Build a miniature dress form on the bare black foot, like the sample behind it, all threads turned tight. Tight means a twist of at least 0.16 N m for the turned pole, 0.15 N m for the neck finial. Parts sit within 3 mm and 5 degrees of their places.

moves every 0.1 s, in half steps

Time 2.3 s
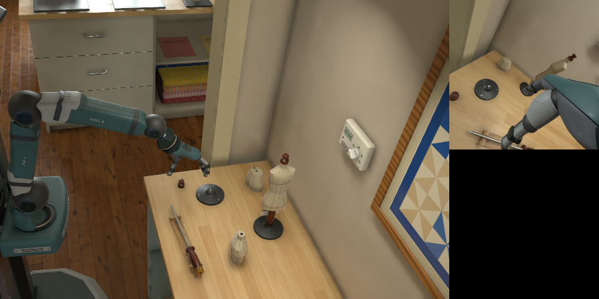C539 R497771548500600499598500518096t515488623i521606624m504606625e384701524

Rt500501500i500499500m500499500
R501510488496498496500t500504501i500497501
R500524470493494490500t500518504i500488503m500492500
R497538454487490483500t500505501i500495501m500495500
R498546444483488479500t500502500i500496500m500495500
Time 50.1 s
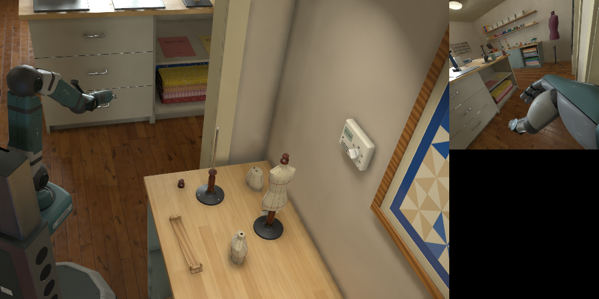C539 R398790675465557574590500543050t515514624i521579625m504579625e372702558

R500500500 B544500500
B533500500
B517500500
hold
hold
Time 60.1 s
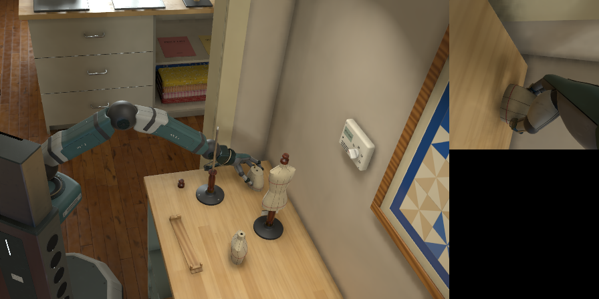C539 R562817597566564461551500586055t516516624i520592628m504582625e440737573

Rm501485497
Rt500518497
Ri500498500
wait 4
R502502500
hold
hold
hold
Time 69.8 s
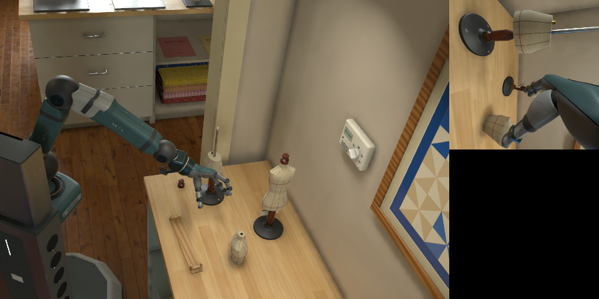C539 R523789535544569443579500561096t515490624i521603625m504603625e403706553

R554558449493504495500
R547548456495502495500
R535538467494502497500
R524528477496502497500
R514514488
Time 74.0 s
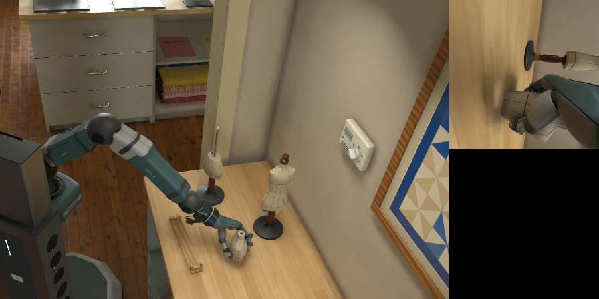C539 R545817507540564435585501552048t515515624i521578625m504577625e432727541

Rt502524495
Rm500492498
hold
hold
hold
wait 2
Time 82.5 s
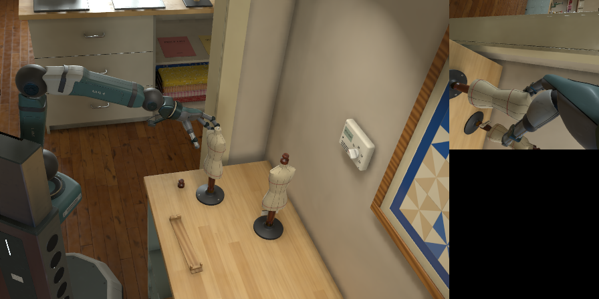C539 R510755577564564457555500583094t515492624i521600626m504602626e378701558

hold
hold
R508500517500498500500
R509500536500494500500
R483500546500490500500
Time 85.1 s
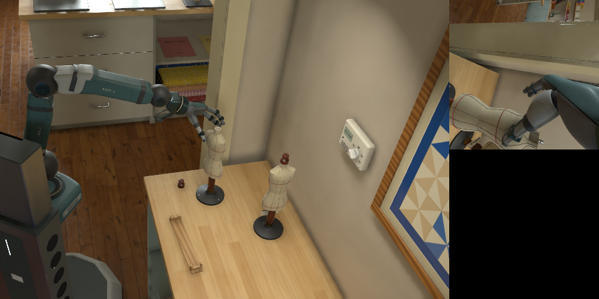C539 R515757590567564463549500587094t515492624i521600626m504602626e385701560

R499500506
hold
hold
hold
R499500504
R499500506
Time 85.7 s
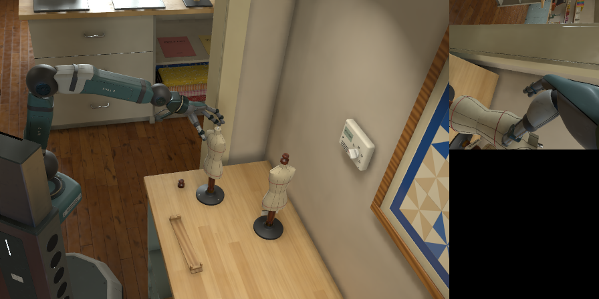C539 R515757591567564463548500588094t515492624i521600626m504602626e385701560

hold
R502500502
hold
hold
R499498504
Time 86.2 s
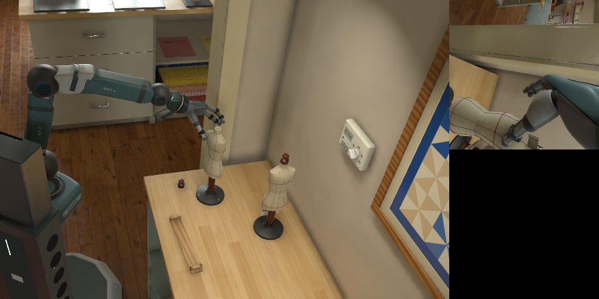C539 R515757591567564463548500588094t515492624i521600626m504602626e385701560

R499498506500498500500
R499500506
hold
hold
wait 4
R498500502
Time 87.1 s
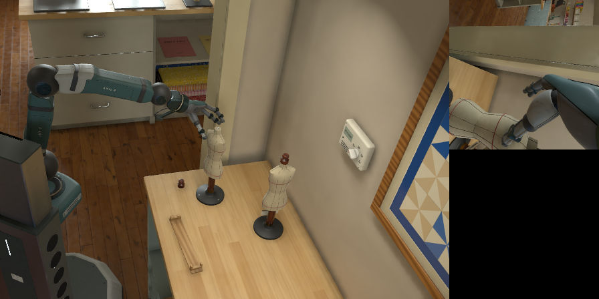C539 R515757592568564464547500588095t516491624i521600626m504602626e385701560

R484500510500496500500
R467498517500494500500
R452494521500492500500
R445492520500492500500
R449492517500494500500
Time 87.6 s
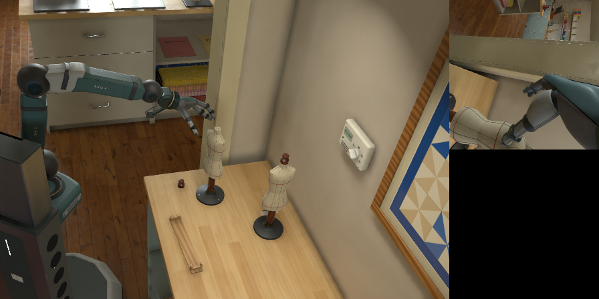C539 R505756597570564467543500590094t516492624i521600626m504602626e377700558

R458492512500494502500
R468494510
R477496507
R488498502500498500500
R498498502500500500500
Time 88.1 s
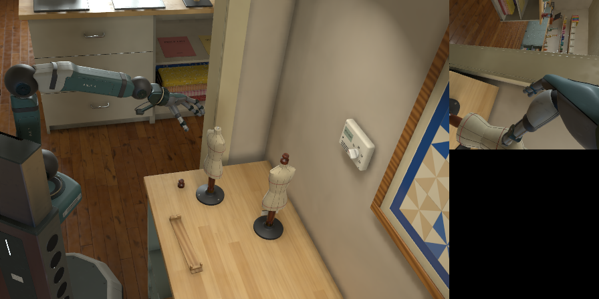C539 R497754599570564469540500592094t516492624i521600626m504602626e371700556

hold
R500500500
hold
Rt500499500i499502499m500494500
Rt500498500i497504499m500471494
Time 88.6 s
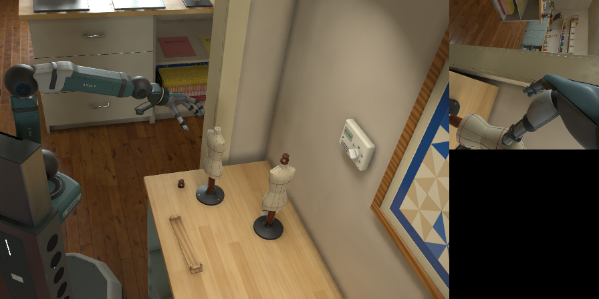C539 R497754599570564470540500592094t516491624i521600626m504601626e371700556

Rt500497499i496505498m501449472
Ri496505498m502453456
Ri497503499m501474462
hold
Rt500499500m501498493
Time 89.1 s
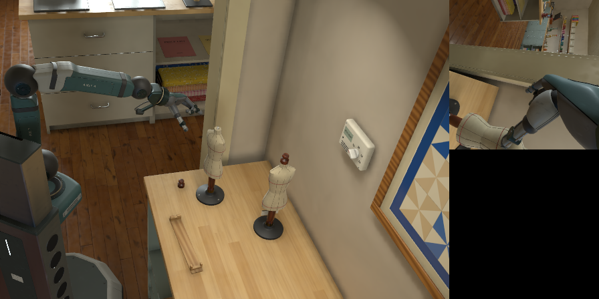C539 R497754599570564470540500592071t516489623i516605624m506544580e371700556

Rm501499494
hold
R494516499t500503501i500497501m500500497
R486544496502502502500t500511503i500489503m500500497
R477570493503502505500t499504501i499494501m499500500
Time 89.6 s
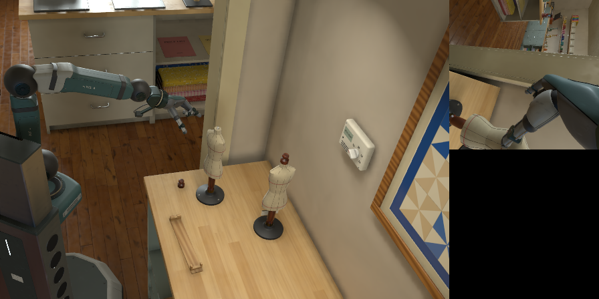C539 R496759599570565470540500592065t515491624i516600626m506544574e370700556

R471588492503502507500t499504500
R467594491503502507500t500503501i500501500m500500501
R467598491503504508500t500503500i500504499
R467598491503504508500t500510499i500496498
R467596491503504507500t500508499
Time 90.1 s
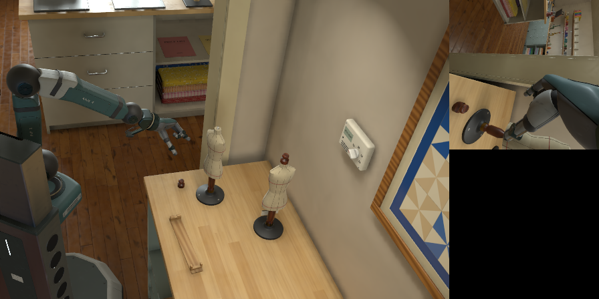C539 R487784596564570470543500590054t515500625i515594627m506543574e373700557

R467592491503502507500t500508499i500495498
R471580492503502507500t500503500
R477566495501502506500t500504500i500495500
R482552495501502504500t500504500i500494500
R488534496i500494500
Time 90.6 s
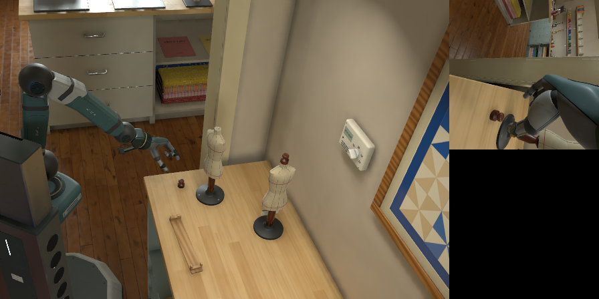C539 R480805594560574470545500589041t515508624i515585625m506543574e380701560

Rt500501500i500497500
Rt500509500i500490500m500500498
Rt500503500i500496500m500500499
Rt500500499i500502500m500500501
R507508497t500497500i500505500m500500501
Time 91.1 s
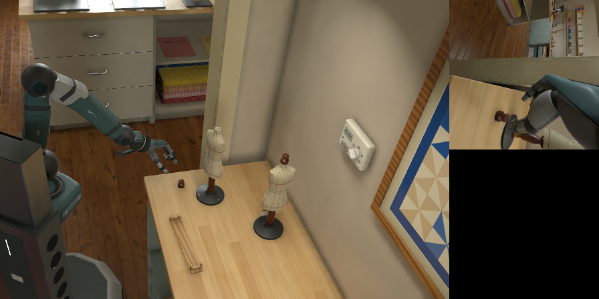C539 R479807594560574470545500589033t515513624i515579625m506543573e381701560

R517522492500504500500
R526534486500506502500t500503500i500496500
R533540481500508500500t501510499i501490499m500500498
R533540481500508500500t500506500i500495500m500500501
R529538482500506500500t500502500m500500501
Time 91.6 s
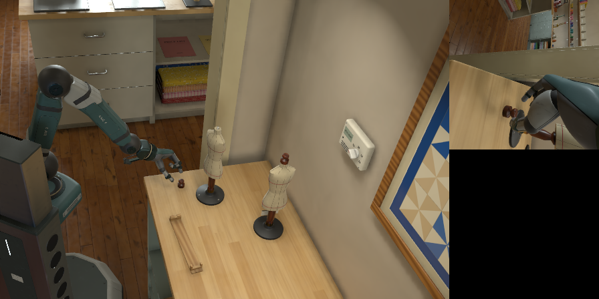C539 R486816590558575467550500587025t516518624i516574625m506543573e394703564

R522530485500504500500t500506500i500495500m500500499
R516520490500504500500t500501500i500498500m500501500
R509512493t500508499i500491499m500500498
R505504497t500499500i500501500m500500501
hold
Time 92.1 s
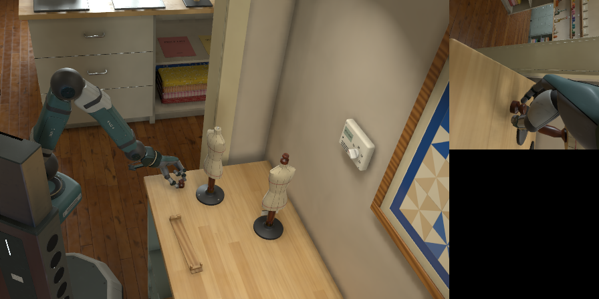C539 R490821587557575465552500585018t516523624i516569625m506544573e401706565

hold
Rt500503500i500497500
hold
hold
Rt499503500i499497500
Rt499503500i499497500
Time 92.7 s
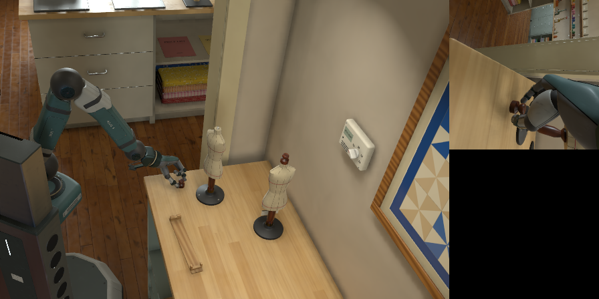C539 R490821587557575465552500585017t515524624i516569625m506544574e400706565

Rt500503500i500497500
Rt500503500i500496500
Rt500503500i500496500
Rt500503500i500496500
Rt500503500i500496500
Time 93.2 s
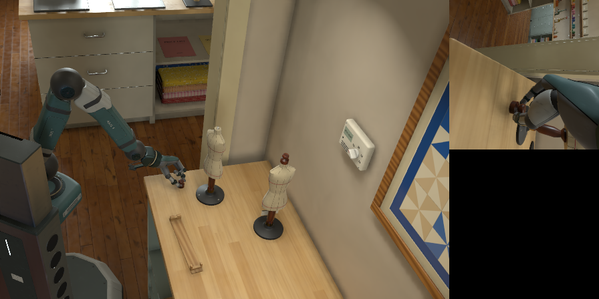C539 R490821587557575465552500585009t515529624i515563625m506544574e400706565

Rt500503500i500496500
Rt500501500i500498500
Rt501504499i501496499m500500499
Rt501509498i502491497m500500497
Rt501512497i502488496
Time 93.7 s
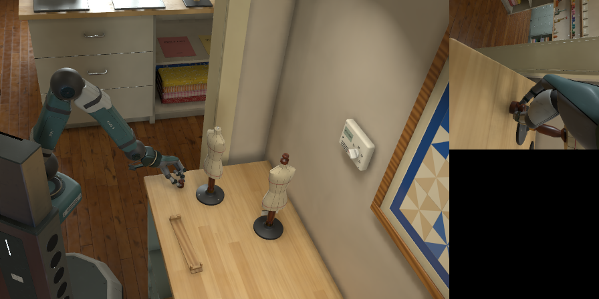C539 R490821587557575465552500585005t516531624i516560625m506544572e400706565

Rt501509497i501492497m500500497
Rt500505498i500495498m500500497
Rm500500497
Rt500505499m500500497
Rt501506499i501495499m500500497
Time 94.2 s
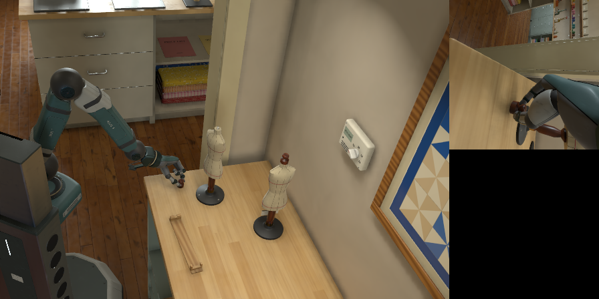C539 R490821587557575465552500585005t515531624i516560624m506544568e400706565

hold
R500486500m500500497
R500458500
R502430500t500506498i500493498m500500497
R506412501
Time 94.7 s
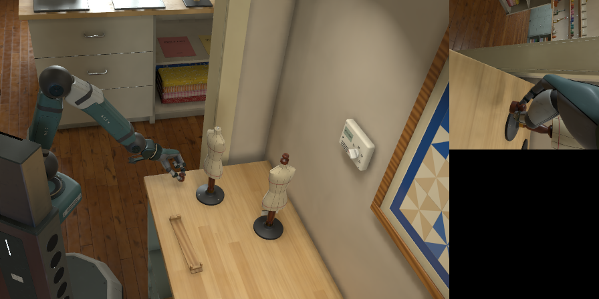C539 R490810587557575465552500585005t516532624i516560625m507544564e393703563

R512402504
R516394504
R518392505
R518394505
R518394505
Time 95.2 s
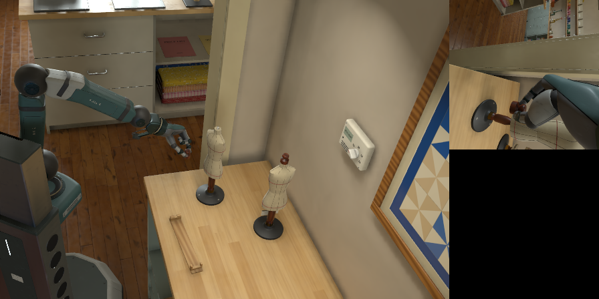C539 R495781589557575465552500585005t515532624i516560625m507544563e377700558

R518392505t501507499m500501500
R518392505
R520394505t501508498i501493498
R520394505t501510497i502491497
R518394505t501512497i502489497
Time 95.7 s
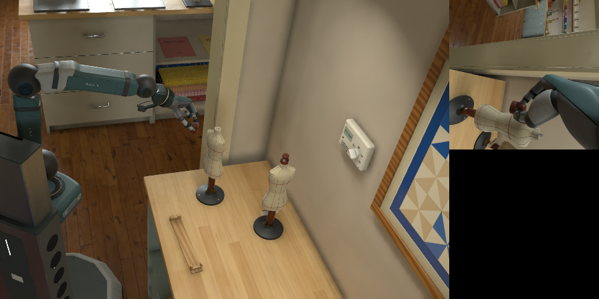C539 R499751590557575465552500585005t516532624i516560625m507545563e373700557

R518394505t501513496i502487496
R522394503t501514496i502486495
R529398496500502498500t501516495i502484494
R536402489500504498500
R546434474500508500500
